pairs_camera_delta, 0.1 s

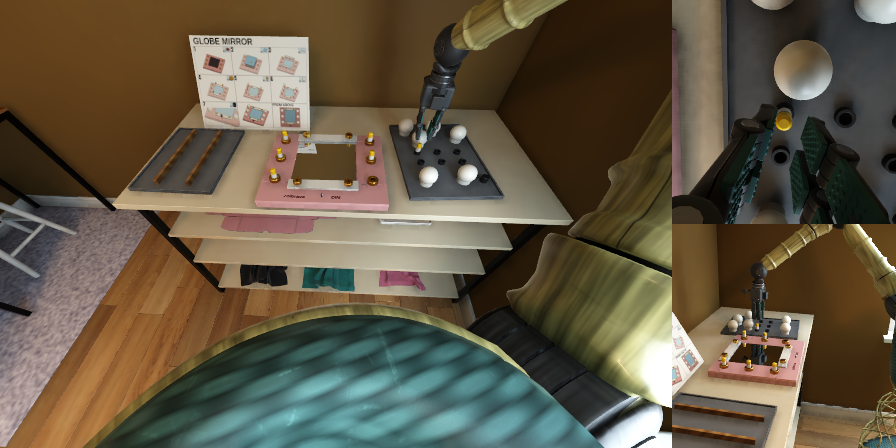R 286 -299 770, -1 61 79, 98 16 -11, 24. Base. Head -19 52. Camera 522, 0 -61 -79

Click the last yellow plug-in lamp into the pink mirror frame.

position x=-1 y=+2 z=+3 rotation rx=+0.0 ry=+1.2 rz=+1.6 | base forward=+0 left=+0 turn_left=+0.0 | head pan=+0.1 tilt=+0.0
